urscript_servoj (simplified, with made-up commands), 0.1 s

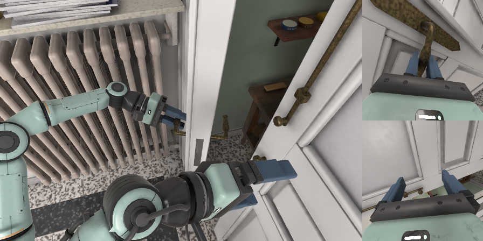R joints -129 51 -136 103 -30 46 -40, 279 -256 1270, 67 -66 -34, -24 24 -94, 94. L joints 23 26 42 83 38 49 18, 467 8 1064, 26 -92 -31, -42 18 -89, 24. Torso joints 244. Camera 86 -203 1633, 53 30 -79, 49 -87 0
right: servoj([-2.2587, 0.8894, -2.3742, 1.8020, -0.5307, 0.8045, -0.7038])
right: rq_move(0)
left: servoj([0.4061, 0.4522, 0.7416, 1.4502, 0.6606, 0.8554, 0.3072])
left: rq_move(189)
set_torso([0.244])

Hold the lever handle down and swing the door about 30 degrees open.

right: servoj([-2.2596, 0.8895, -2.3752, 1.8018, -0.5306, 0.8050, -0.7043])
left: servoj([0.4660, 0.4199, 0.7620, 1.4170, 0.6131, 0.9437, 0.1547])
left: rq_move(255)
